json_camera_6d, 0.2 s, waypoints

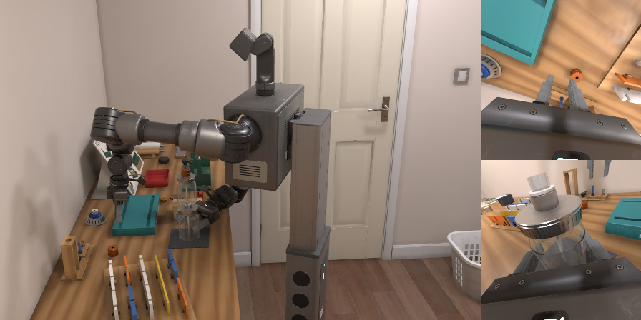R -200 246 2002, -68 48 -55, -71 -25 66, 79. L -445 206 1937, -11 94 32, 30 34 -89, 30. Base. Camera 1016, -1 -93 -37
{"right": {"position": [-0.200, 0.246, 2.002], "rotation": [-0.181, -0.839, -0.514, -0.709, -0.251, 0.659], "gripper": 0.079}, "left": {"position": [-0.445, 0.206, 1.937], "rotation": [0.946, 0.000, 0.323, 0.304, 0.341, -0.889], "gripper": 0.030}, "base": [0.000, 0.000, 0.000]}

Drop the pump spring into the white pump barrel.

{"right": {"position": [-0.200, 0.247, 2.002], "rotation": [-0.185, -0.835, -0.519, -0.708, -0.253, 0.659], "gripper": 0.071}, "left": {"position": [-0.495, 0.225, 1.933], "rotation": [0.887, -0.018, 0.461, 0.442, 0.323, -0.837], "gripper": 0.030}, "base": [0.000, 0.000, -0.001]}
